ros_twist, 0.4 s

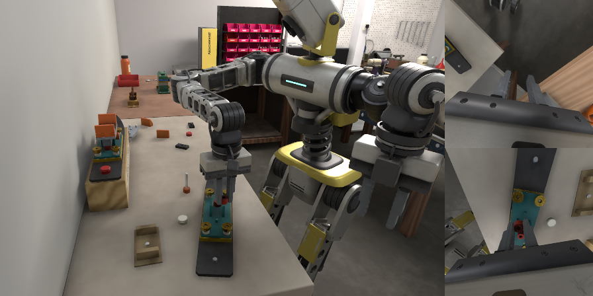R 407 70 92, -1 -1 -100, 97 -26 0, 18. L 334 388 216, -1 0 -100, -21 98 0, 34. Base. Camera 786 555 514, -55 -72 -42, -81 59 3

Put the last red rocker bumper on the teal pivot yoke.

right_twist: {linear: {x: 0.048, y: 0.002, z: -0.052}, angular: {x: 0.01, y: 0.01, z: -0.50}}
right_gripper: {position: 0.000}
left_twist: {linear: {x: 0.000, y: 0.000, z: 0.000}, angular: {x: 0.00, y: 0.00, z: 0.00}}
left_gripper: {position: 0.034}
cmd_vel: {linear: {x: 0.000, y: 0.000}, angular: {z: 0.000}}
